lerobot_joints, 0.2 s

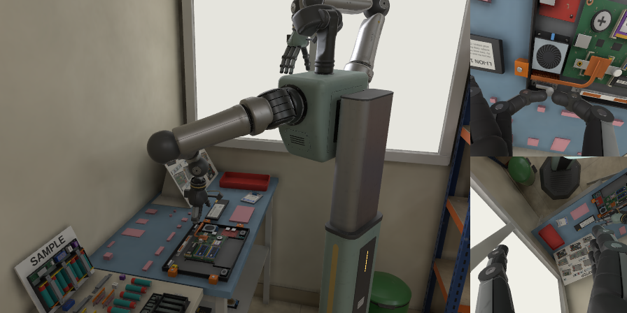R joints -1 146 60 121 -84 73 70, 292 -179 603, 0 0 -100, 0 100 0, 126, tips 0 -75 145, 23 74 147, 0 74 147, -23 74 147. L joints 61 63 -90 119 -69 -27 87, 389 293 45, 8 -1 -100, -60 80 -5, 5, tips 0 13 129, 23 -106 126, 0 -10 131, -23 -103 128. Torso joints 817. Base. Camera -660 1139 790, 66 -67 -34, -71 -71 0
{"right_j1.pos": -0.6, "right_j2.pos": 146.4, "right_j3.pos": 59.8, "right_j4.pos": 121.2, "right_j5.pos": -84.1, "right_j6.pos": 73.2, "right_j7.pos": 70.0, "right_grip.pos": 100, "right_thumb_x.pos": 0.0, "right_thumb_y.pos": -75.3, "right_thumb_z.pos": 145.1, "right_index_x.pos": 23.0, "right_index_y.pos": 73.7, "right_index_z.pos": 146.7, "right_middle_x.pos": 0.0, "right_middle_y.pos": 73.6, "right_middle_z.pos": 146.7, "right_ring_x.pos": -23.0, "right_ring_y.pos": 73.6, "right_ring_z.pos": 146.7, "left_j1.pos": 60.5, "left_j2.pos": 63.1, "left_j3.pos": -90.1, "left_j4.pos": 118.8, "left_j5.pos": -68.9, "left_j6.pos": -27.3, "left_j7.pos": 87.1, "left_grip.pos": 4, "left_thumb_x.pos": 0.0, "left_thumb_y.pos": 13.5, "left_thumb_z.pos": 129.5, "left_index_x.pos": 23.0, "left_index_y.pos": -106.0, "left_index_z.pos": 125.8, "left_middle_x.pos": 0.0, "left_middle_y.pos": -9.6, "left_middle_z.pos": 131.2, "left_ring_x.pos": -23.0, "left_ring_y.pos": -103.4, "left_ring_z.pos": 128.4, "t1.pos": 816.9, "forward.pos": 0.0, "left.pos": 0.0, "turn_left.pos": 0.0}

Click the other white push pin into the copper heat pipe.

{"right_j1.pos": -0.6, "right_j2.pos": 146.5, "right_j3.pos": 59.7, "right_j4.pos": 121.1, "right_j5.pos": -84.1, "right_j6.pos": 73.2, "right_j7.pos": 70.0, "right_grip.pos": 100, "right_thumb_x.pos": 0.0, "right_thumb_y.pos": -75.3, "right_thumb_z.pos": 145.1, "right_index_x.pos": 23.0, "right_index_y.pos": 73.6, "right_index_z.pos": 146.8, "right_middle_x.pos": 0.0, "right_middle_y.pos": 73.6, "right_middle_z.pos": 146.8, "right_ring_x.pos": -23.0, "right_ring_y.pos": 73.6, "right_ring_z.pos": 146.8, "left_j1.pos": 60.1, "left_j2.pos": 65.1, "left_j3.pos": -91.3, "left_j4.pos": 121.6, "left_j5.pos": -69.1, "left_j6.pos": -26.9, "left_j7.pos": 70.2, "left_grip.pos": 0, "left_thumb_x.pos": 0.0, "left_thumb_y.pos": -2.3, "left_thumb_z.pos": 119.0, "left_index_x.pos": 23.0, "left_index_y.pos": -108.9, "left_index_z.pos": 122.5, "left_middle_x.pos": 0.0, "left_middle_y.pos": 14.4, "left_middle_z.pos": 113.1, "left_ring_x.pos": -23.0, "left_ring_y.pos": -104.0, "left_ring_z.pos": 128.4, "t1.pos": 816.9, "forward.pos": 0.0, "left.pos": 0.0, "turn_left.pos": 0.0}
